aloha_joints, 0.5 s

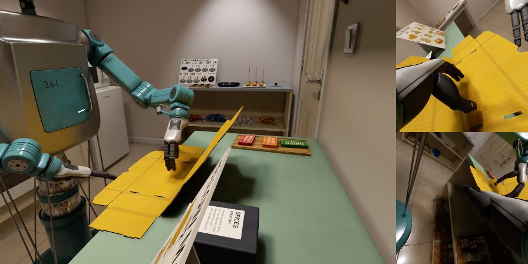R joints -21 25 -19 127 32 -54 -32, 259 -119 747, 5 7 -100, 57 82 9, 30, tips 55 104 75, 27 144 97, 4 154 102. L joints 47 12 -43 77 60 -74 -44, 505 26 833, 0 0 -100, -16 99 0, 70, tips 15 -4 124, 21 -89 125, 4 -89 125. Torso joints 313. Base. Camera 787 -606 1162, -28 90 -32, 96 29 -3
[0.826, 0.216, -0.743, 1.345, 1.048, -1.293, -0.775, 0.73, 0.015, -0.004, 0.124, 0.021, -0.089, 0.125, 0.004, -0.089, 0.125, -0.368, 0.436, -0.340, 2.210, 0.560, -0.944, -0.564, 0.31, 0.055, 0.104, 0.075, 0.027, 0.144, 0.097, 0.004, 0.154, 0.102, 0.313, 0.000, 0.000, 0.000]

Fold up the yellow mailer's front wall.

[0.778, 0.196, -0.763, 1.284, 1.026, -1.217, -0.826, 0.72, 0.016, -0.005, 0.124, 0.021, -0.089, 0.125, 0.004, -0.089, 0.125, -0.272, 0.425, -0.347, 2.174, 0.585, -0.995, -0.546, 0.31, 0.055, 0.104, 0.075, 0.027, 0.143, 0.097, 0.004, 0.153, 0.102, 0.313, 0.000, 0.000, 0.000]
